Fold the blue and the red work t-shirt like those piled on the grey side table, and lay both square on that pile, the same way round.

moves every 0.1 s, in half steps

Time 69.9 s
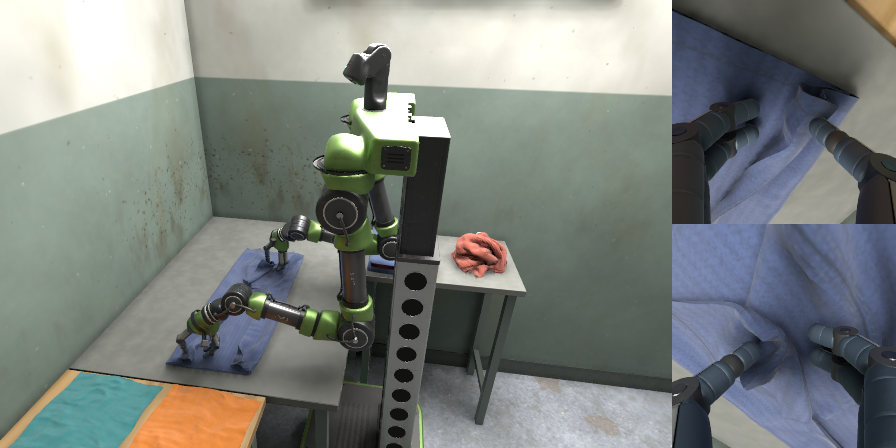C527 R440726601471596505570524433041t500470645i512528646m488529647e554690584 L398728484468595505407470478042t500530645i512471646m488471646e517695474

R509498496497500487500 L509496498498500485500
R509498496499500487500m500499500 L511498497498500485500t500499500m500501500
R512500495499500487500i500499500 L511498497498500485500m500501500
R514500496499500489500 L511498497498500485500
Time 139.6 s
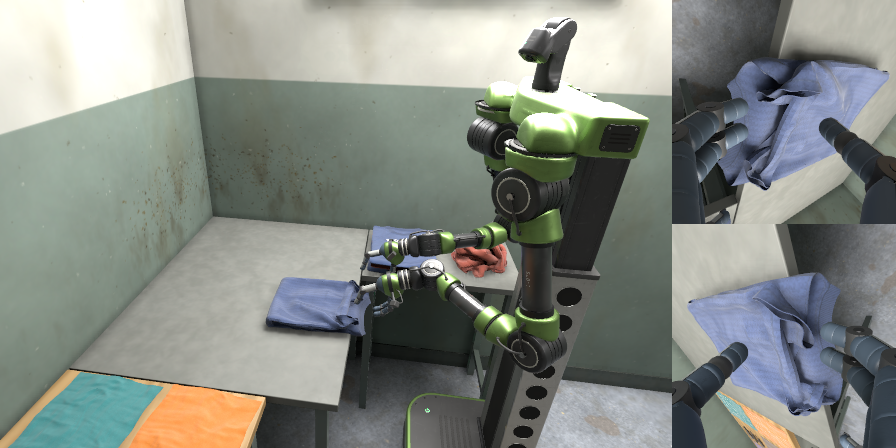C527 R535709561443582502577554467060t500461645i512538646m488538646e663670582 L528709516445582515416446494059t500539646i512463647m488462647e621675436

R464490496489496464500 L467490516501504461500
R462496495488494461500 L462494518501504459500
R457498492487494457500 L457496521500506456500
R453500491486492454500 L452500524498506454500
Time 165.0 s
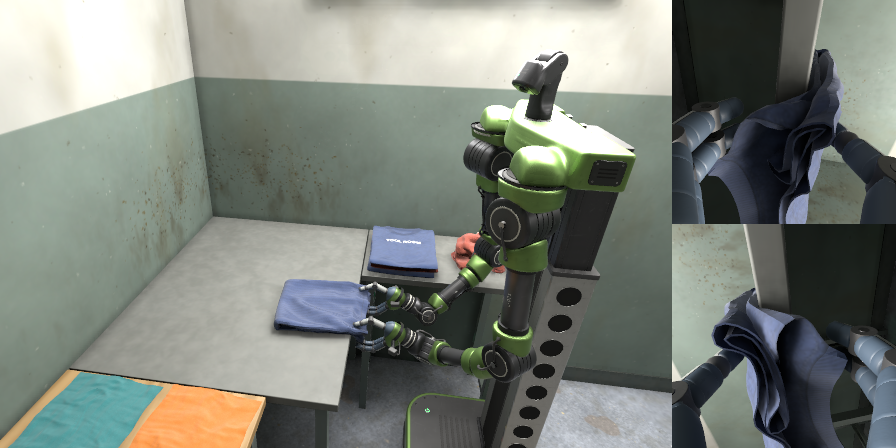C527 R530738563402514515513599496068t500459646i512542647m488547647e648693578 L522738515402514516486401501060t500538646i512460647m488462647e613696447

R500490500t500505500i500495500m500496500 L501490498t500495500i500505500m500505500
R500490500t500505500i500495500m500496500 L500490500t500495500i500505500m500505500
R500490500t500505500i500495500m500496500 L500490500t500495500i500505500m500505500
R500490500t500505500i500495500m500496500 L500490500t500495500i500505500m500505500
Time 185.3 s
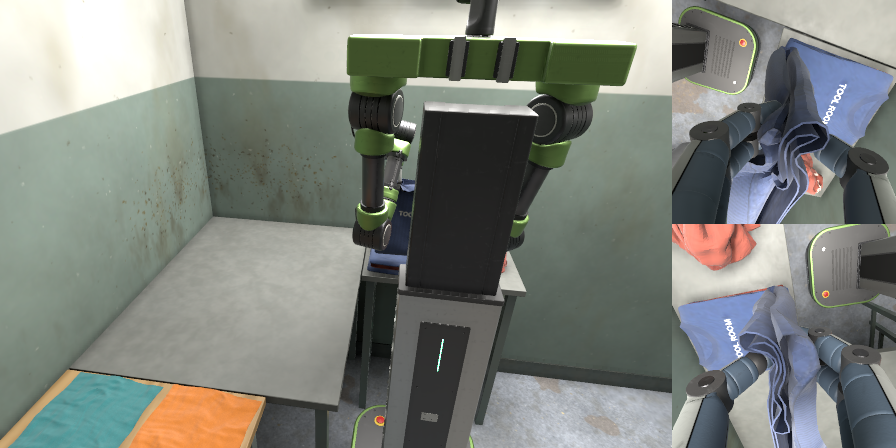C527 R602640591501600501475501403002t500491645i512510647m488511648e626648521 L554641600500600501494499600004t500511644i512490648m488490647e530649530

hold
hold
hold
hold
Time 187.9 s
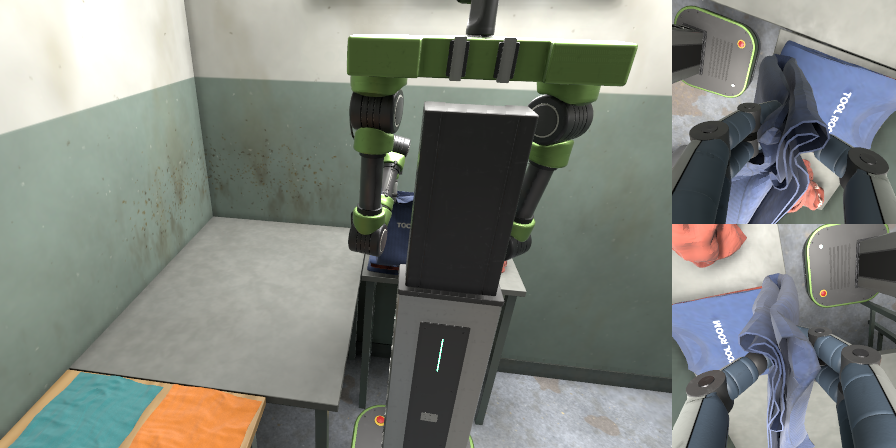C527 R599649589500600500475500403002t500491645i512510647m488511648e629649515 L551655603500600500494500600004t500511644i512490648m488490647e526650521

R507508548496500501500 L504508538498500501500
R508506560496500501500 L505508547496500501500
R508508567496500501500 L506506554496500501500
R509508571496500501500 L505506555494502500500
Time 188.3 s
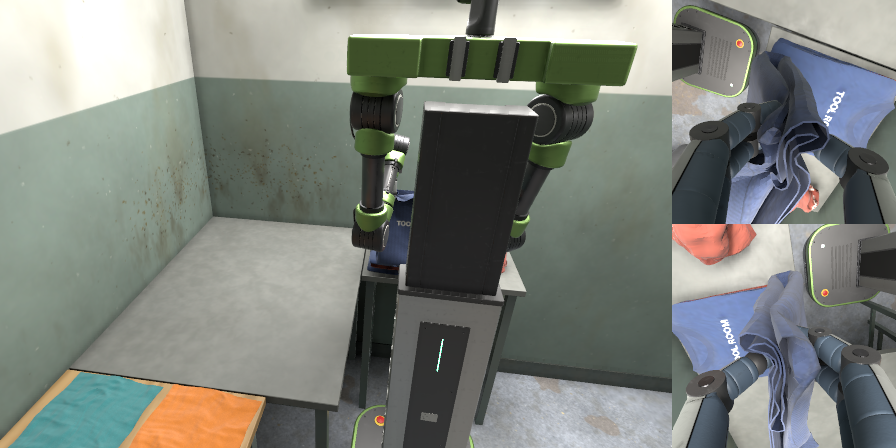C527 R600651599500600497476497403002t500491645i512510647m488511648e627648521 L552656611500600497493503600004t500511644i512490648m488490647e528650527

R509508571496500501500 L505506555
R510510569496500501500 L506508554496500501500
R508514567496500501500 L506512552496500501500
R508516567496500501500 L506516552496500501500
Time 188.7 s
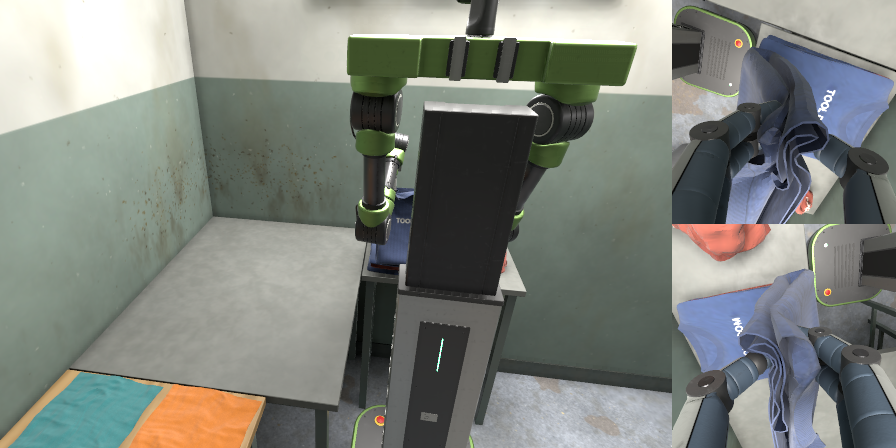C527 R601653610499600494476494403002t500491645i512510647m488511648e625645530 L553658619499600494494506600004t500511644i512490648m488490647e531649536

R509520565496500501500 L506520552496500501500
R509524565496500501500 L504522551496500501500
R507526564496498501500 L505524549496500501500
R507528562496498501500 L505524547496500501500
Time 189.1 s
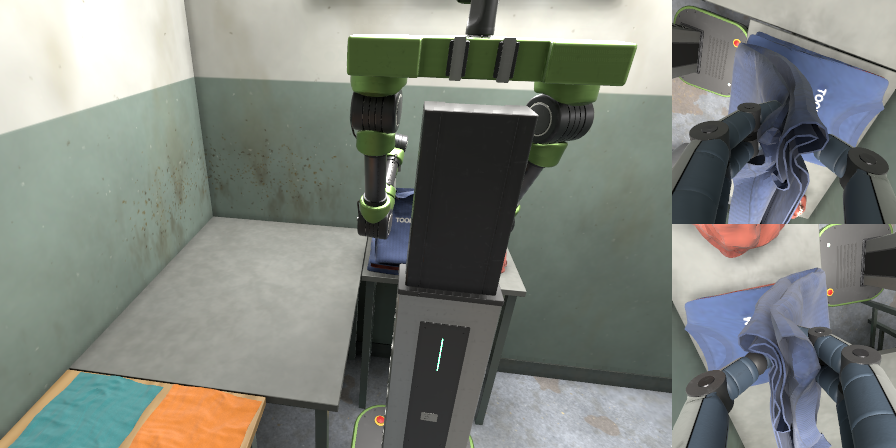C527 R602657620499600491476491403002t500491645i512510647m488511648e624643537 L554662628499600491494509599004t500511644i512490648m488490647e533648543

R507528558496500501500 L505526547496500501500
R507528556496500501500 L504526545496500501500
R508530552496500501500 L505526543496500501500
R506530552 L505528543496500501500
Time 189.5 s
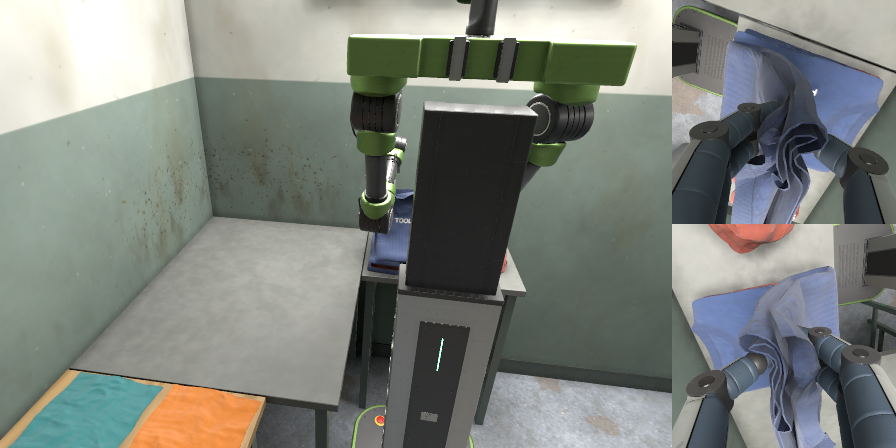C527 R603662629499599488477488403002t500491645i512510647m488511648e623640543 L555666635498599488493511599004t500511644i512490648m488490647e534646548

R507532548498500501500 L505530541496500501500
R507532548498500501500 L505530541496500501500
R506534543496500501500 L504530538496500501500
R505534541496500501500 L504530537496500499500
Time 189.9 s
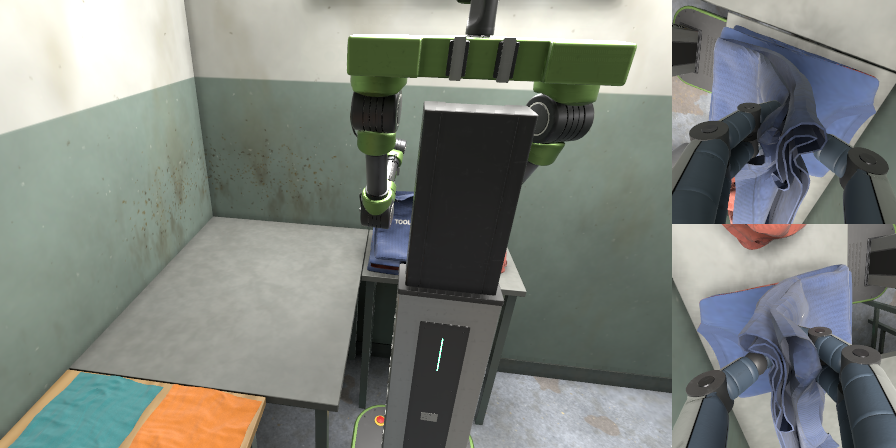C527 R604667637498599486477486404002t500491645i512510647m488511648e623638548 L556671642498599486493514599004t500511644i512490648m488490647e536644554

R506534539496500501500 L503530534496500499500
R504534537 L503530532496500499500
R505534535498500501500 L504532530496502501500
R503534532498500501500 L504530530
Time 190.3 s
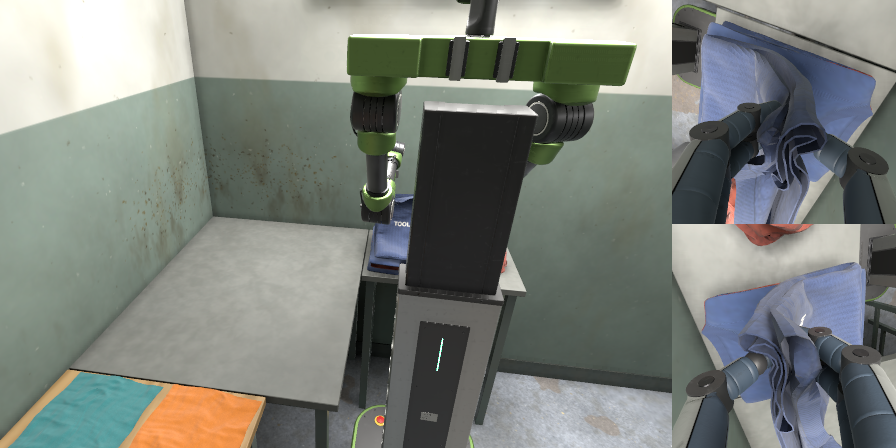C527 R605673643498599483477483404002t500491645i512510647m488511648e623635553 L556676647498599483493517598004t500511644i512490648m488490647e537643558

R504534530496500501500 L503532528498500501500
R504534528 L503530526498500501500
R503532526498500501500 L504530524496500501500
R504532524498500501500 L502530521
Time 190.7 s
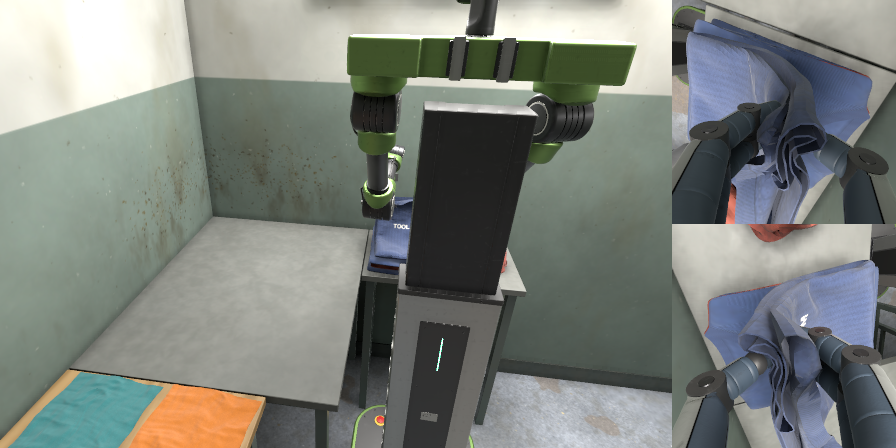C527 R605678648498598481477481404002t500491645i512510647m488511648e623632557 L557682651497598481493519598004t500511644i512490648m488490647e537641562

R504530522498498501500 L502528521
R503530519 L503526519498500499500
R503520511 L503518513
R502510507500500500500
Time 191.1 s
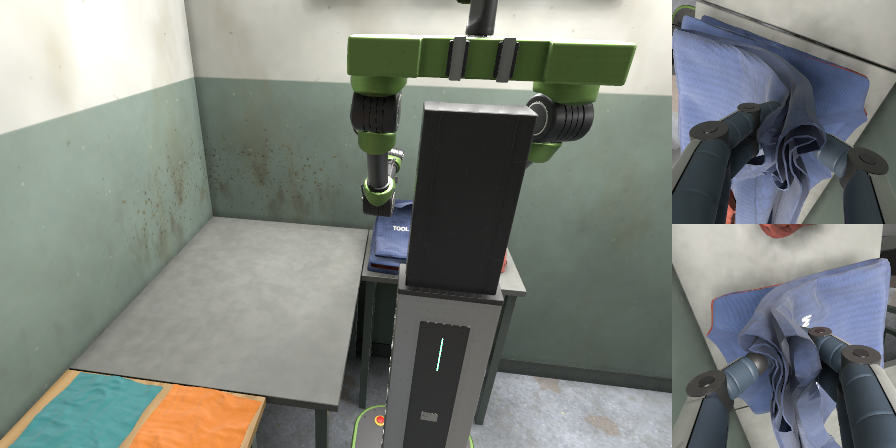C527 R606683651497598480478480404002t500491645i512510647m488511648e623630561 L557686655497598480493520598004t500511644i512490648m488490647e538639565

hold
R501500498
hold
hold
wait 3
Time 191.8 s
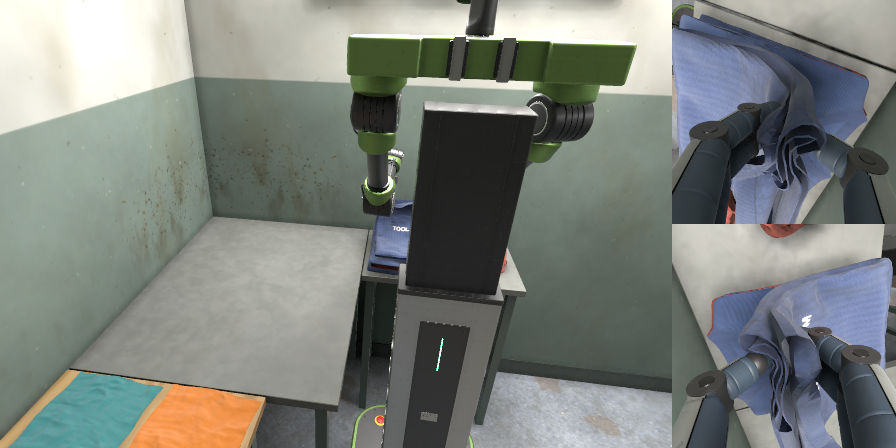C527 R606683651497598480478480405002t500491645i512510647m488511648e623629561 L557686655497598480493520598004t500511644i512490648m488490647e538639565

hold
R501496498
Re500504506 Le502506509
Re500512506 Le502514509
Re500520508 Le501520511
Re500526508 L501496498e503526511
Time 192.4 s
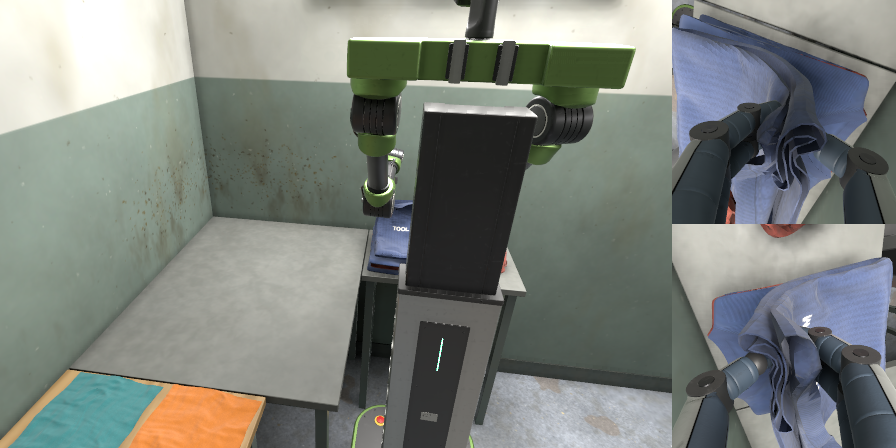C527 R606683652497598480478480405002t500491645i512510647m488511648e622631561 L557686655497598480493520598004t500511644i512490648m488490647e538641566

Re500530508 Le503530513
Re499534510 Le503534513
R501496496e499538510 Le504538516
Re499540512 Le503542518
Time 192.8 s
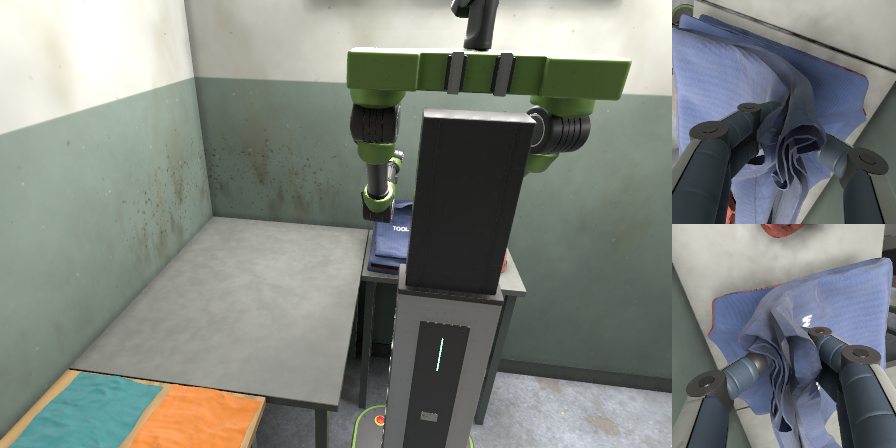C527 R606683652497598480478480405002t500491645i512510647m488511648e622637562 L557686655497598480493520598004t500511644i512490648m488490647e538647567

Re498542514 Le505544520
Re498544516 L501496498e505544520
Re498544516 Le504544522
Re498542516 Le504544522
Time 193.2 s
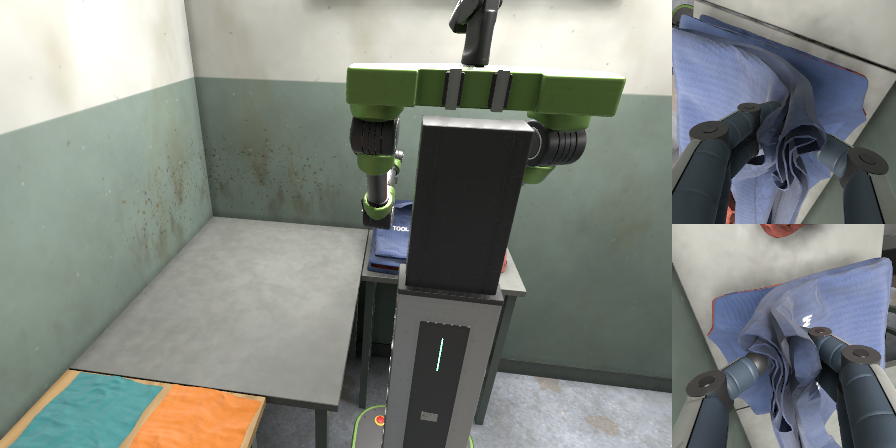C527 R606683651497598480478480405002t500491645i512510647m488511648e622644563 L557686655497598480493520598004t500511644i512490648m488490647e539654569

Re497542518 Le504544522
Re497540518 Le506544523
Re496540520 Le506542524
Re496540520 Le506542524
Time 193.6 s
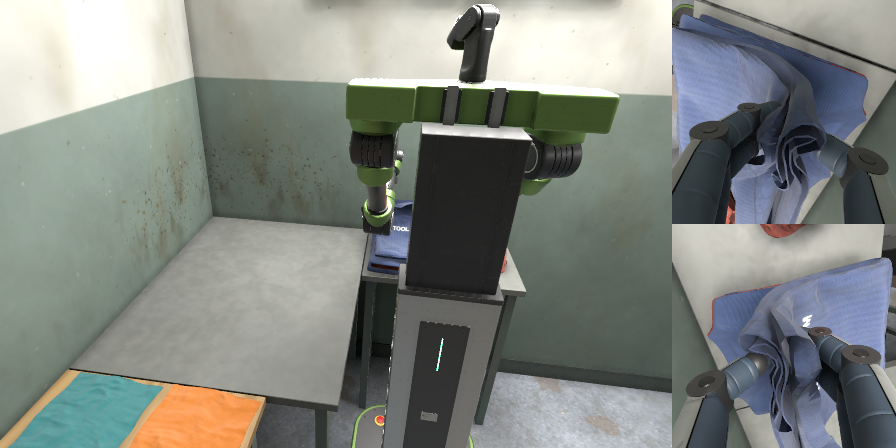C527 R606683651497598480478480405002t500491645i512510647m488511648e622651565 L557686655497598480493520598004t500511644i512490648m488490647e540661571

Re496540520 Le506542524
Re496538520 Le505540526
Re496536522 Le505538526
Re496534520 Le506536524
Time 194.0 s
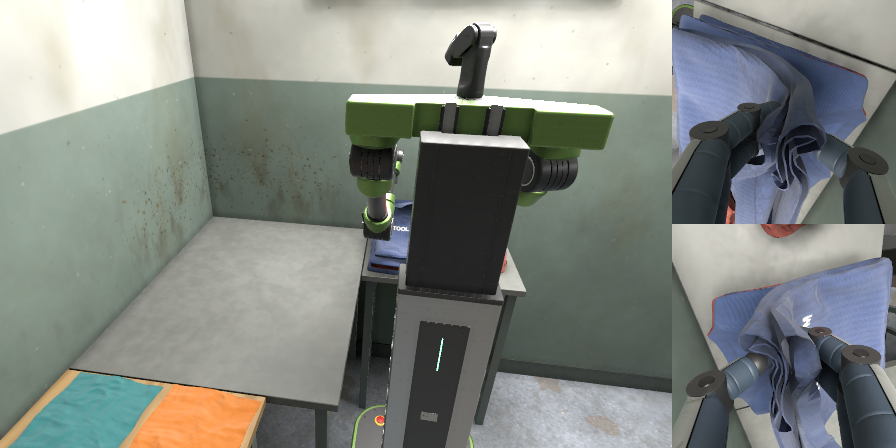C527 R606683651497598480478480405002t500491645i512510647m488511648e621658568 L557686655497598480493520598004t500511644i512490648m488490647e540668575

Re497528518 L501500498e504530522
R501500498e498522516 Le505524518
Re499514512
hold
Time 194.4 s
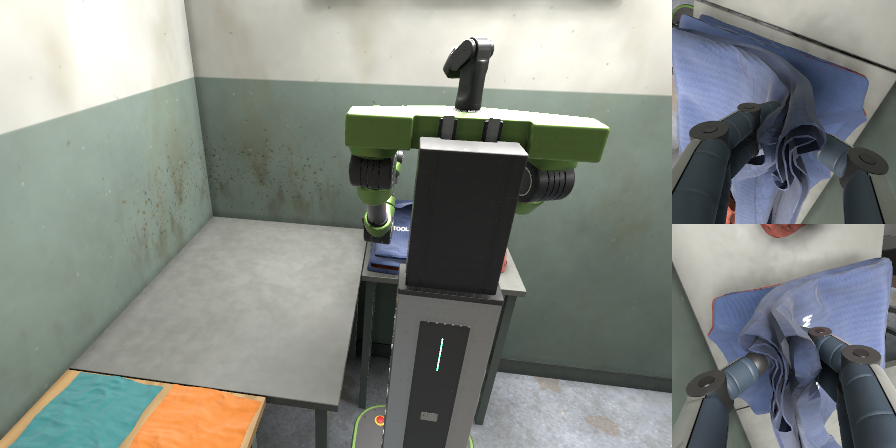C527 R606683652497598480478480405002t500491645i512510647m488511648e621662570 L557686655497598480493520598004t500511644i512490648m488490647e541673577

Re500506508 Le502506509
hold
hold
hold
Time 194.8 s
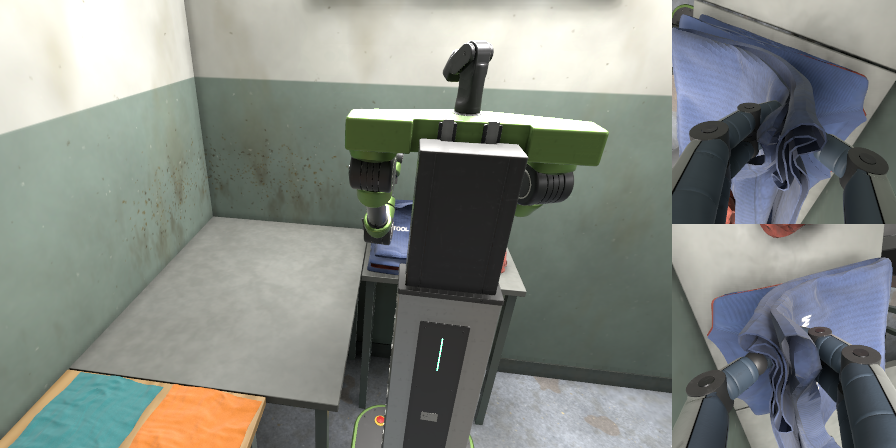C527 R606683651497598480478480405002t500491645i512510647m488511648e620663570 L557686655497598480493520598004t500511644i512490648m488490647e541674578

hold
R502504501 L500504500498500499500
R503508503498500501500 L499508502
R502514507 L500514506498500501500
R502518509496500501500 L501516511498500501500
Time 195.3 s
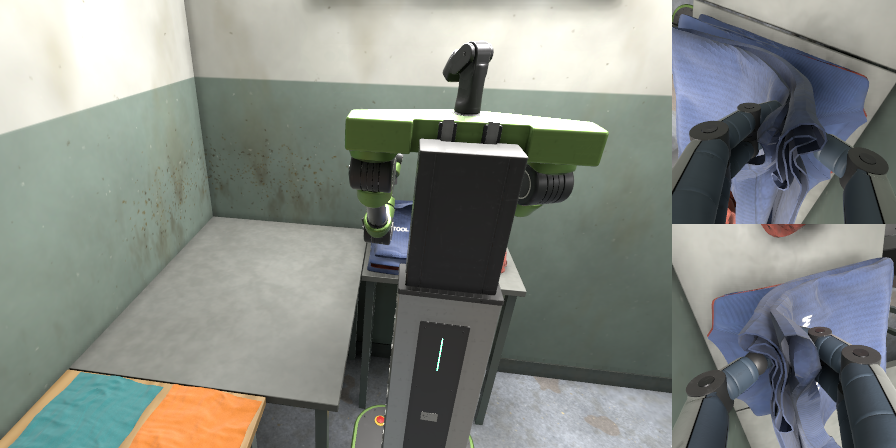C527 R606684652497598479478479405002t500491645i512510647m488511648e621663570 L557687655497598479493521598004t500511644i512490648m488490647e541673578

R501524511 L501520513496500501500
R503526513496502501500 L501524513
R503530513 L500526515496500501500
R503532513496502501500 L500528515496500501500
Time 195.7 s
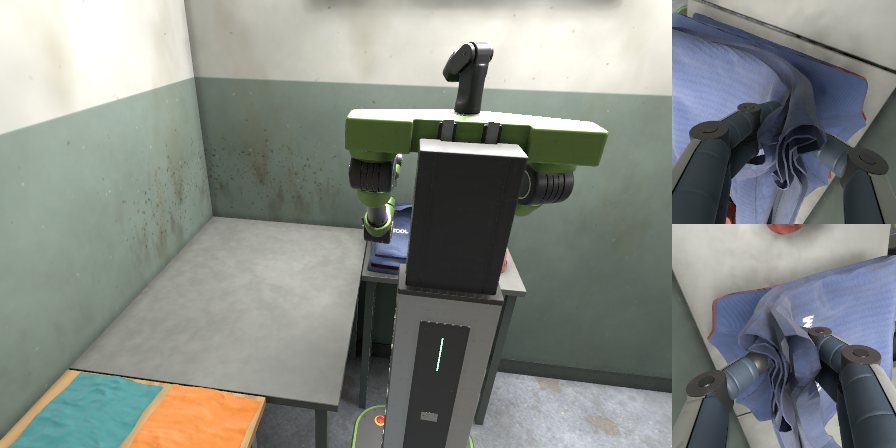C527 R606688654497597477478477405002t500491645i512510647m488511648e621662572 L557691658497597477493523597004t500511644i512490648m488490647e541673579

R502536515496500501500 L501530517496500501500
R502538515496500501500 L501534517496500501500
R502540515496500501500 L502536515494500500500
R503540513496500501500 L500538515
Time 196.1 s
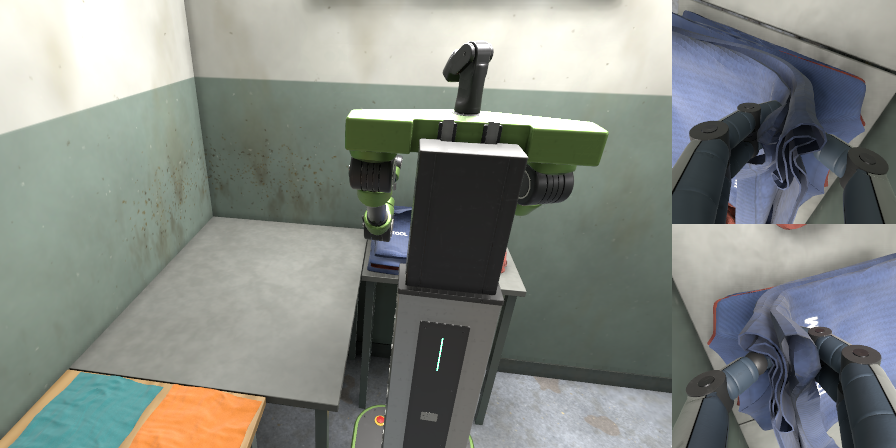C527 R606694657496597474478474406002t500491645i512510647m488511648e621660573 L557696661496597474492526596004t500511644i512490648m488490647e541672581

R503542511496500501500 L501538513494500500500
R504542509494500500500 L501538513
R502542509 L501538511496502501500
R502540509496500501500 L501538511496502501500
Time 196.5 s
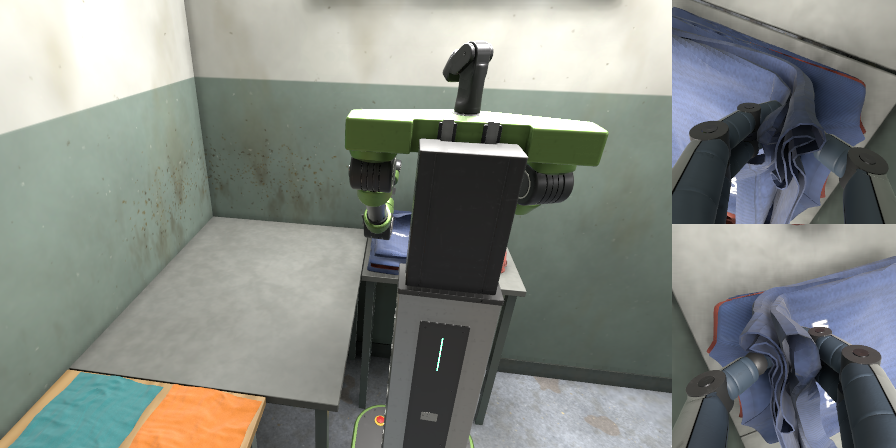C527 R606701659496596471478471407002t500491645i512510647m488511648e621658575 L557702663496596471492528596004t500511644i512490648m488490648e541671582

R502540509496500501500 L500536508494500500500
R502538507496500501500 L500536508494500500500
R501538504496500501500 L500534506
R501534502496500501500 L501532504496500501500
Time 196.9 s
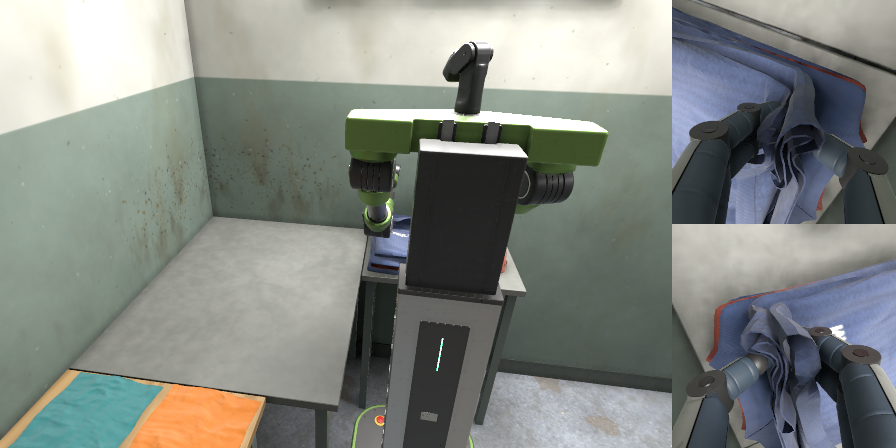C527 R606707661496595469478468408002t500492645i512510647m488511648e621656577 L557708665496595468492532595004t500511644i512490648m488490648e541669583

R502530501 L501528504
R502528501496502501500 L499526502496500501500
R500526500 L499522502
R500522500 L500520500
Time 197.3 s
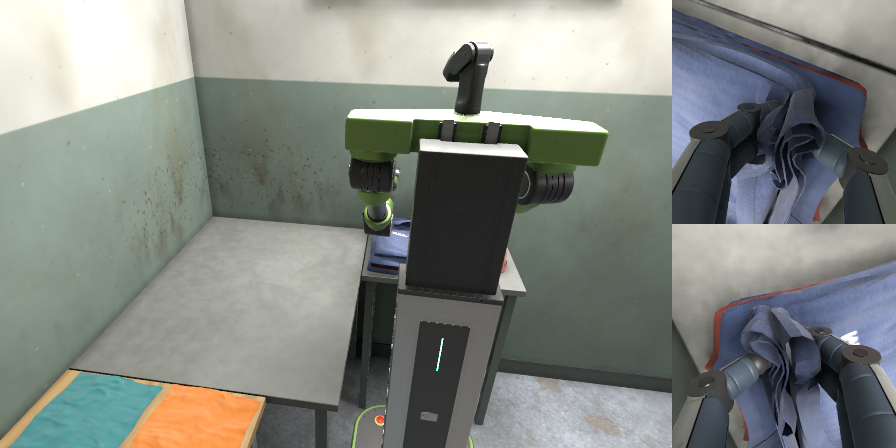C527 R606712661495594467478466408002t500491645i512510647m488511648e621654579 L557712665495594466492533594004t500511644i512490648m488490648e542668584

R501516498
hold
hold
hold
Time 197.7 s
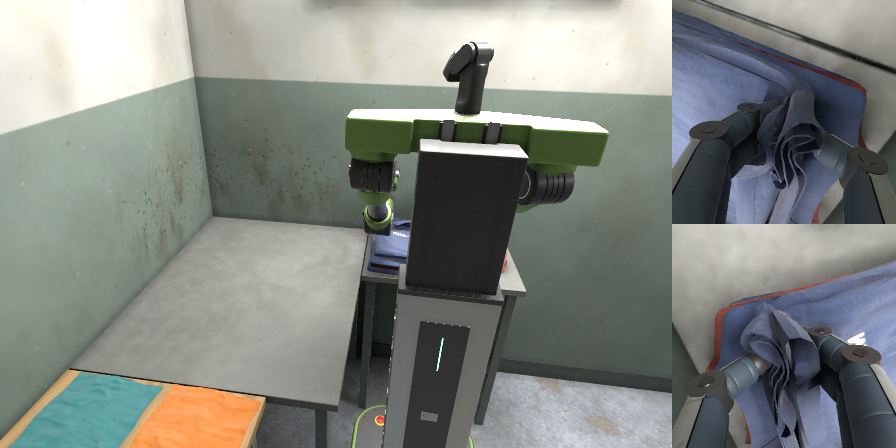C527 R606713662495594466478466409002t500491645i512510647m488511648e621653579 L558713666496594466492533594004t500511644i512490648m488490647e542668585

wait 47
R502504494 L499504496
R502502494
R502500494 L499500498
R501498496 L499498496
R501496496 L499496496
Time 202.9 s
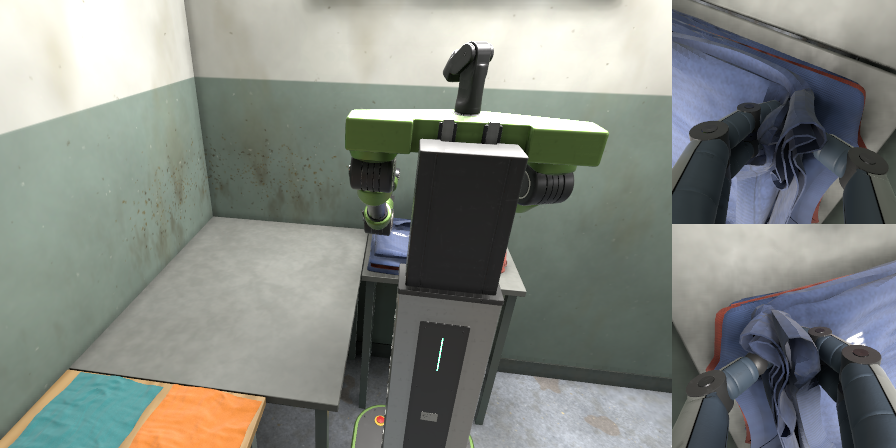C527 R606713662495594466478466409002t500491645i512510647m488511648e621653579 L557713666496594466492534594004t500511644i512490648m488490647e542668585

R501496496 L499496496
R500496494
hold
R498500491 L498500493
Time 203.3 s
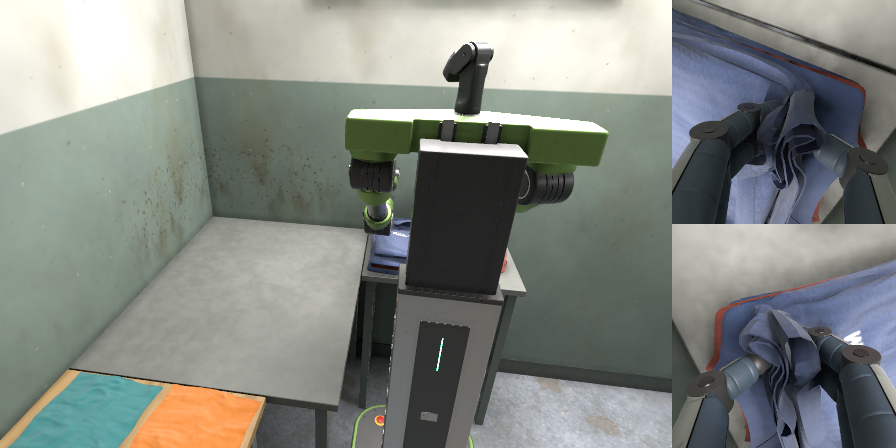C527 R606712662495594466478466409002t500491645i512510647m488511648e621653579 L557712666495594466492534594004t500511644i512490648m488490647e542668585

R499500489 L496500491
R497500487 L496500486
R498500485 L496500484
R497500482 L495502482
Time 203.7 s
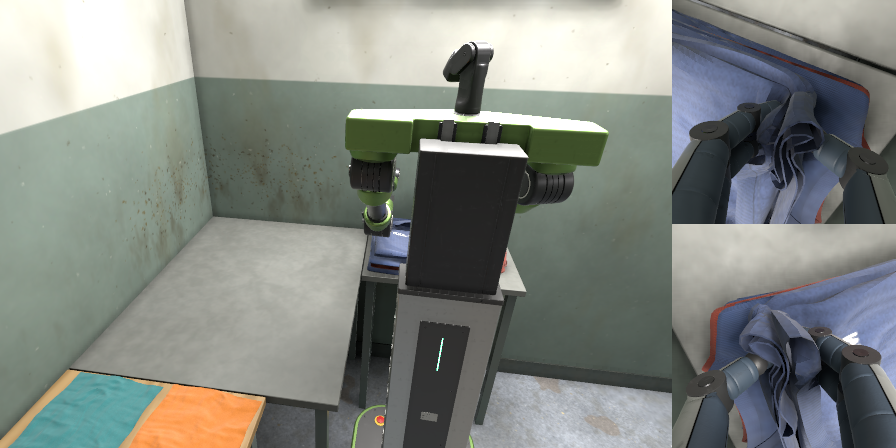C527 R606712660495594466478466409002t500491645i512510647m488511648e621654578 L557712664496594466492534594004t500511644i512490648m488490647e541669584

R495502480 L495502482
R496502478 L493502481
R494502477 L493502479
R495502480 L493502479
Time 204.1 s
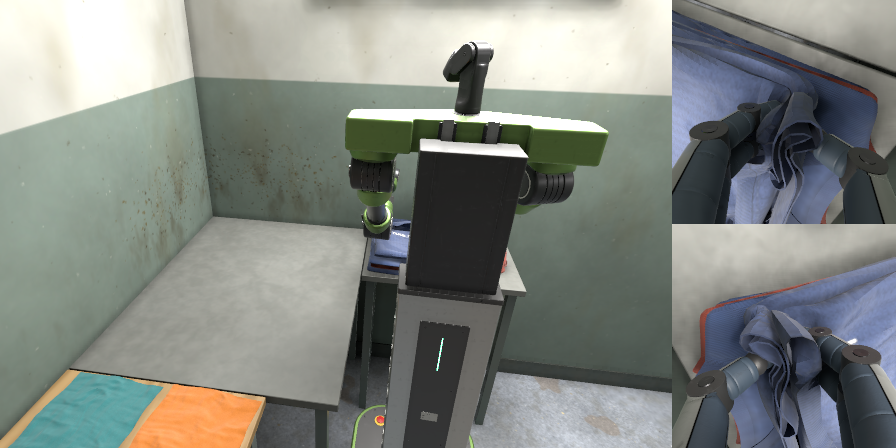C527 R605712658495594466478466409002t500491645i512510647m488511648e621657576 L556712662496594466492533594004t500511644i512490648m488490647e541671582

R495502480 L493502479
R497502481 L495502482
R497502482 L494502484
hold
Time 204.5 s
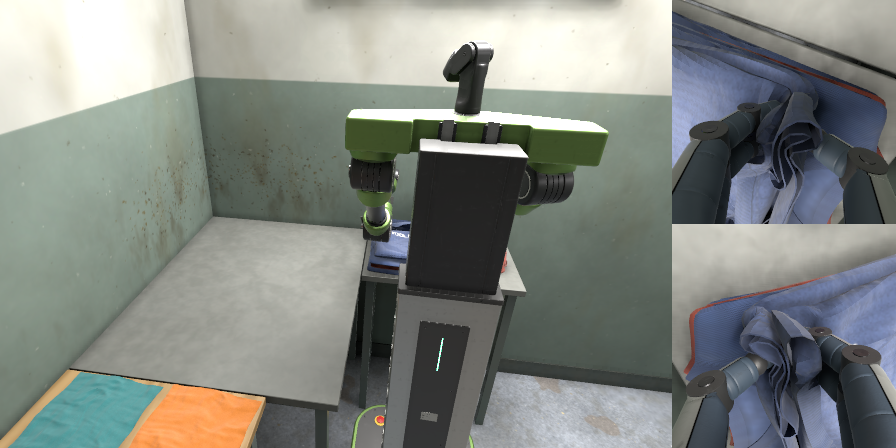C527 R604712656495594467478466408002t500491645i512510647m488511648e621659574 L556712660496594466492533594004t500511644i512490648m488490647e540672580

hold
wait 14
Rt500527484i500478488m500476487 Lt500475486i500524487m500523488
R501502496t500509494i500493495m500492494 L499500496t500491495i500508494m500507495
R502500499t500488500i500511499m500510498 L501500498t500511501i500489498m500489499
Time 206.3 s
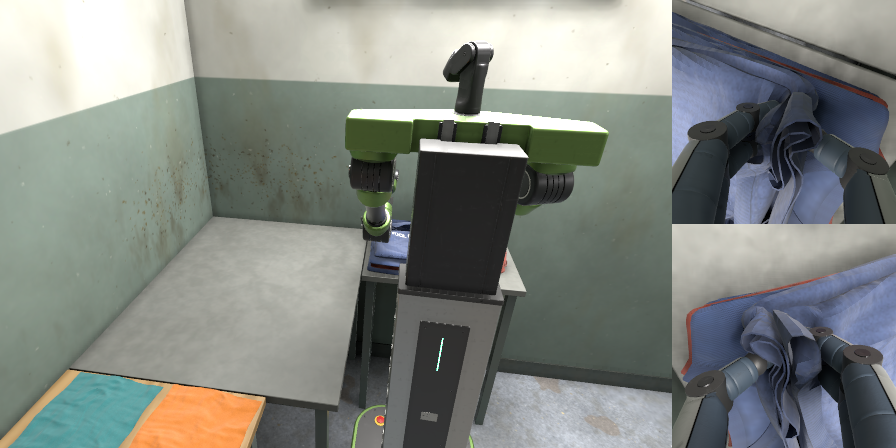C527 R604712656495594466478466409003t500491644i512511646m488512647e621660574 L555712660495594466492533594005t500511643i512489648m488488647e540672580

R502500501t500479501i500517500m500517499 L500500500t500518502i500483499m500483499
R502498501t500478501i500519500m500519500 L499498502t500520502i500481499m500482499
R501496502t500482500i500512500m500512500 L501496502t500516501i500488500m500485500
R501494502t500488499i500504500m500504500 L501494502t500506500i500495500m500494500
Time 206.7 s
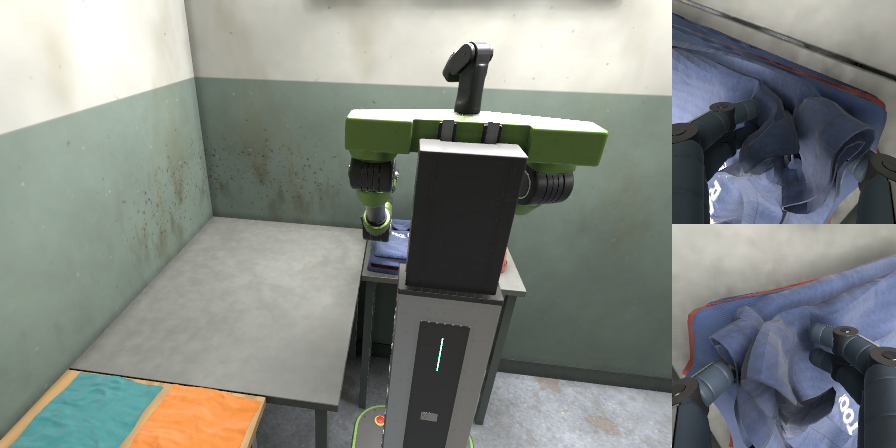C527 R604712656495594466478466409044t500468645i512529646m488529646e621659574 L555712661495594466492534594044t500532645i512471646m488470646e540672580

R503494505t500498500 L503494503t500499500i500500501m500500501
R503492505t500504500 L503494505t500493499i500504500m500505500
R503492505t500506501 L503492505t500484496i500511497m500512498
R501492504 L501492504t500477492i500518494m500518495
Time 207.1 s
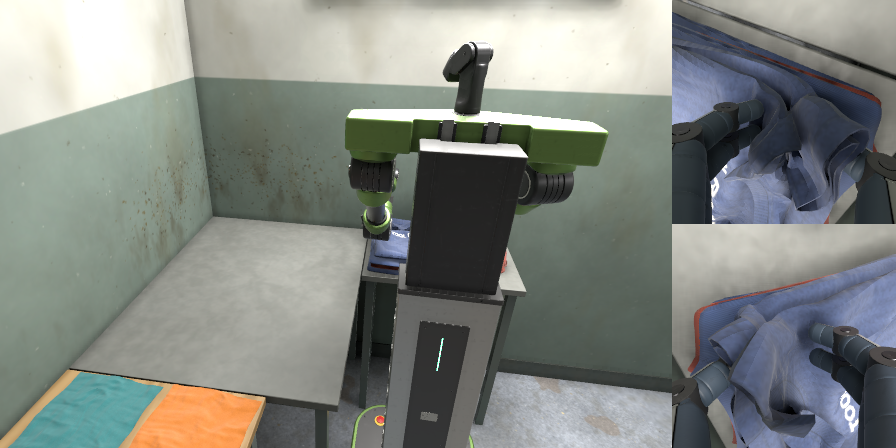C527 R605711657495594466478466409042t500470645i512528646m488528646e621658575 L556711662495594466492534594027t500522643i512478645m488477646e540671581

R501492504 L501490504t500485496i500513497m500512497
R503490505 L500490506t500495500i500506500m500505500
R502488507 L502488507t500503503i500500502
R502486507 L502486509t500503503m500499502
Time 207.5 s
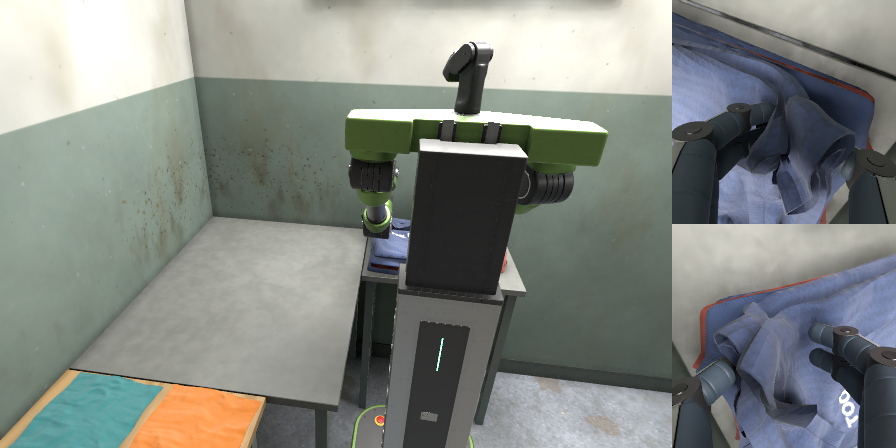C527 R605710659495594466478466409041t500471646i512528646m488528646e621656576 L556710663495594466492534594012t500514642i512485645m488484645e541670582

R502484509502498501500 L502484509502500501500t500503502i500499501
R504480509 L501482511
R504478509 L501478511504500501500t500502501
R504476509504500499500 L504476509504500499500i500499501m500499500
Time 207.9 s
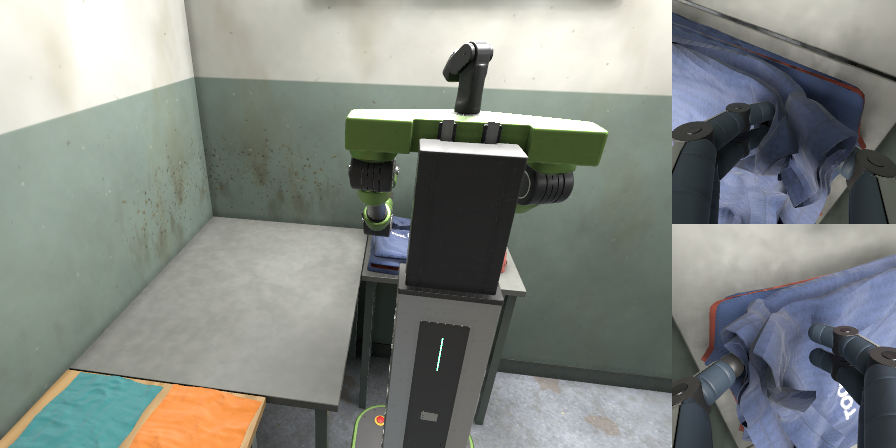C527 R605707661495594467479466408041t500471646i512528646m488528646e621654578 L556707665495594467492533594016t500517644i512484645m488483646e541669584

R502476509 L504474509504500499500t500502501
R502474507506500500500 L502474507504500499500
R501472504 L502472507504500499500
R501470502506500500500 L501472504506500500500
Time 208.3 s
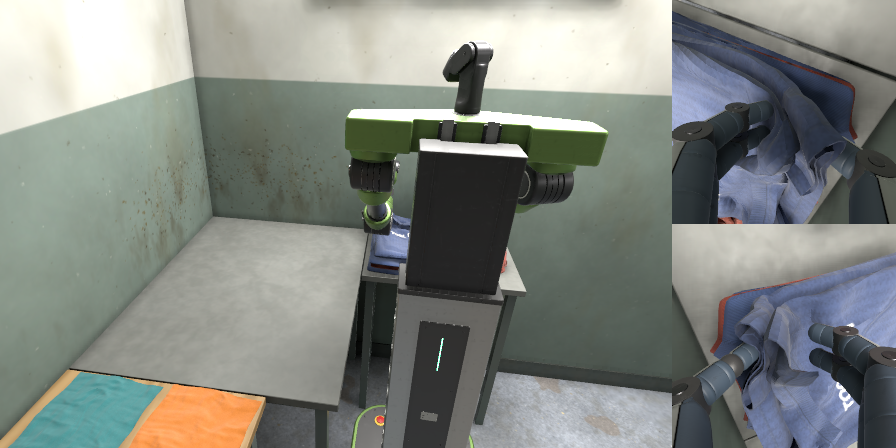C527 R605703662495595469478469407041t500471646i512528646m488528646e621654578 L556704667496595469492531595019t500519645i512483646m488482646e541668585

R501470502509500498500 L501468504508500500500
R502468501509500498500 L501468502509500498500
R500466500511500499500 L501466502511500499500
R501464498511500499500 L502464501511500499500
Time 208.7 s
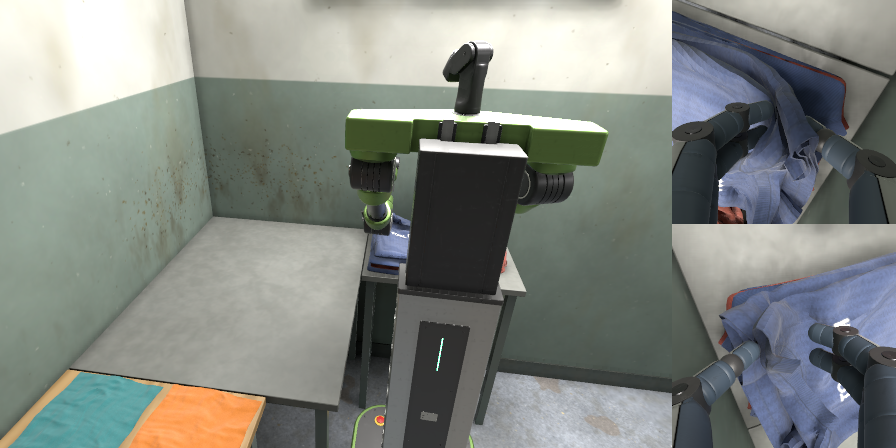C527 R605698663496596474478474406041t500471646i512528646m488528646e621655577 L556699668496596474493526596019t500519645i512483646m488482646e541668585

R501464498511500499500 L500462500511500499500t500501500
R501462498511500499500 L501462498511500499500
R501462496511500499500 L501462498511500499500
R502462494509500498500 L502460494509500498500m500499501
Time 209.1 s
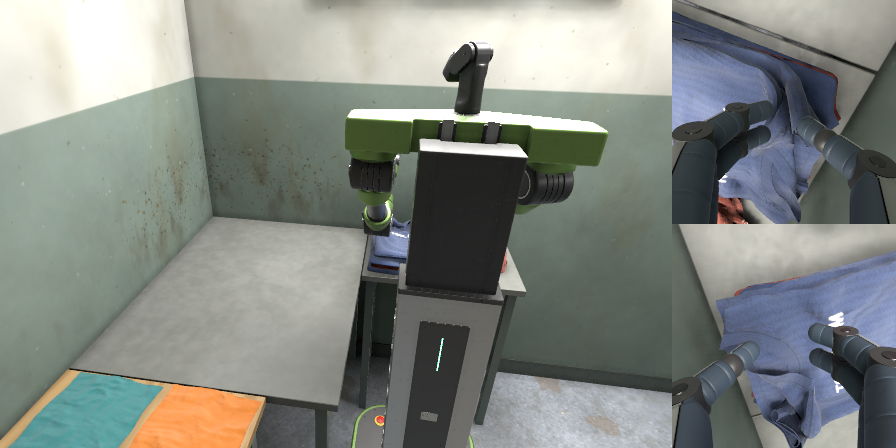C527 R605693663497598480478480405041t500471646i512528646m488528646e620657576 L556693668497598480493520598020t500520645i512483646m488482646e541669584

R501460490509500498500 L500460492509500498500t500504501i500494501m500495501
R499460487509500498500 L499458487509500498500t500510500i500489500m500490500
R499458483509500498500 L499460483509500498500t500509500m500491500
R500458479509500498500 L500458479508500500500
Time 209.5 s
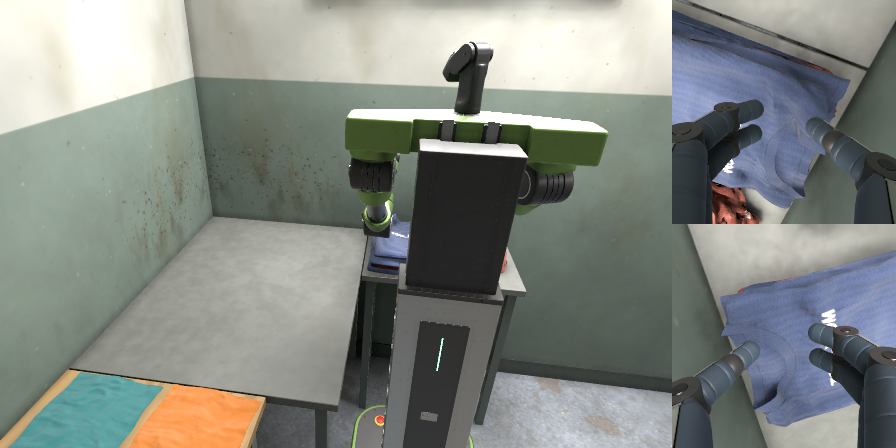C527 R605687662498599484478484404041t500471646i512528646m488528646e620659574 L556687666498599484493516599037t500528645i512474646m488473646e541669583

R498458477508500500500 L499458475508500500500i500497500
R499458475506500500500 L499458475508500500500
R497458472506500500500 L497458472506500500500
R498456470507500498500 L498456470507500498500
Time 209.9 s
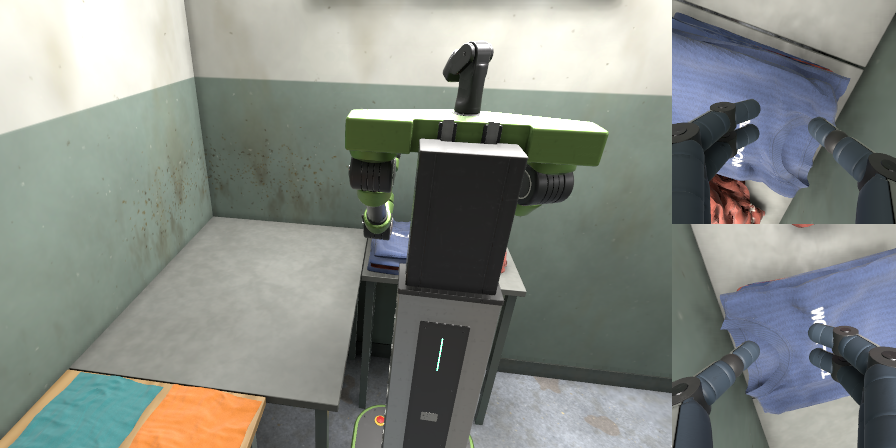C527 R605681658498599488478488403041t500471646i512528646m488528646e620661572 L556681663498599488493511599040t500529645i512472646m488472646e541671582

R496456470507500498500 L497456468507500498500
R497458468506500500500 L497456466507500498500
R497458468506500500500 L497456466506500500500
R497458466506500500500 L498458464506500500500
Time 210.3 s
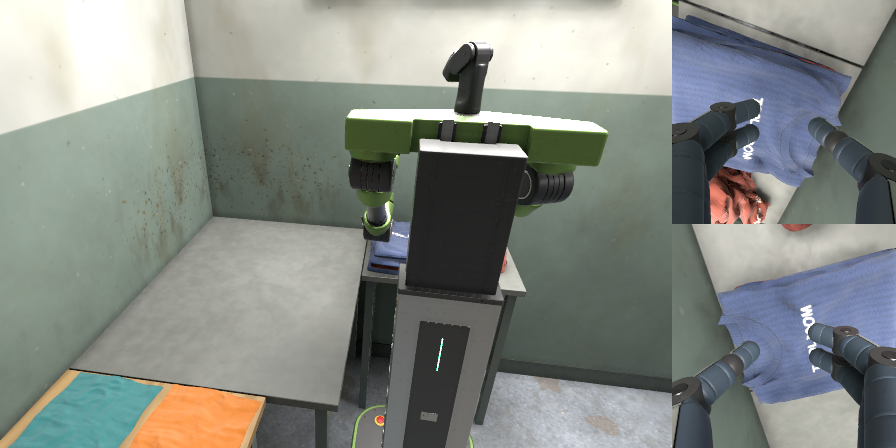C527 R604674654499600492478492403041t500471646i512528646m488528646e619663570 L555674658499600492493508599040t500529645i512472646m488472646e541672580

R497458468506500500500 L497460466506500500500
R499470475 L497470474
hold
hold
